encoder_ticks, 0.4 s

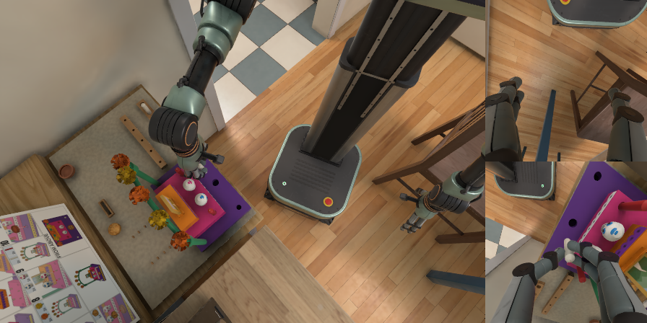R joints -13 22 104 22 -90 -3, 350 -341 922, 1 0 -100, 99 14 1, 3, tips 0 -9 145, 12 10 147, -12 12 146. L joints -7 6 28 -2 -24 2, 144 333 625, -4 12 -99, -100 1 4, 126, tips 0 75 145, 12 -74 147, -12 -74 147. Torso joints 930. Base. Camera 471 -112 1592, -25 -18 -95, -41 91 -7
1901,2299,3232,2293,1026,2019,3,0,-9,145,12,10,147,-12,12,146,1974,2120,2368,2024,1780,2069,126,0,75,145,12,-74,147,-12,-74,147,930,0,0,2048

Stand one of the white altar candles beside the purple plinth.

1982,2077,3172,2078,992,1739,0,0,-5,144,12,5,145,-12,9,145,1974,2120,2368,2025,1780,2069,126,0,75,145,12,-74,147,-12,-74,147,930,0,0,2048
